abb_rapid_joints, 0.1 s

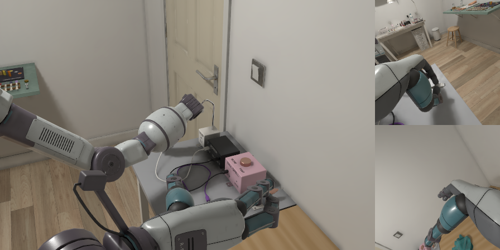R joints 33 68 3 121 -95 44 -101, 628 -306 612, 30 92 -26, 95 -31 2, 119, tips 21 -14 152, 30 130 154, 6 130 155. L joints 54 7 47 63 -63 -113 135, 564 670 51, 1 28 -96, 100 8 3, 1, tips 24 -42 133, 27 -71 135, 9 -56 78. Torso joints 551. Base. Camera 540 -753 994, 8 85 -51, 99 -10 -1
T_ROB_R: MoveAbsJ [32.9,67.9,3.2,121.4,-94.8,44.0,-100.8], vmax, fine, tool0;
T_ROB_R: g_MoveTo 119.0;
T_ROB_R: Set_thumb [21.3,-13.6,151.9];
T_ROB_R: Set_index [29.9,129.6,153.6];
T_ROB_R: Set_middle [5.8,130.2,154.5];
T_ROB_L: MoveAbsJ [53.7,6.8,47.3,63.0,-62.7,-113.5,134.9], vmax, fine, tool0;
T_ROB_L: g_MoveTo 0.5;
T_ROB_L: Set_thumb [24.3,-42.2,132.8];
T_ROB_L: Set_index [27.4,-70.5,135.1];
T_ROB_L: Set_middle [8.8,-55.7,78.3];
Set_torso [550.9];
Set_base [0.0,0.0,0.0];

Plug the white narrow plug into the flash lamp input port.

T_ROB_R: MoveAbsJ [32.9,67.9,3.1,121.4,-94.9,44.0,-100.8], vmax, fine, tool0;
T_ROB_R: Set_thumb [21.2,-13.5,151.9];
T_ROB_L: MoveAbsJ [50.9,6.2,42.2,67.0,-62.0,-109.1,122.9], vmax, fine, tool0;
T_ROB_L: g_MoveTo 0.0;
T_ROB_L: Set_thumb [24.4,-46.8,131.5];
T_ROB_L: Set_index [28.3,-65.8,132.4];
T_ROB_L: Set_middle [8.8,-56.5,77.8];
Set_base [0.0,-0.1,0.0];
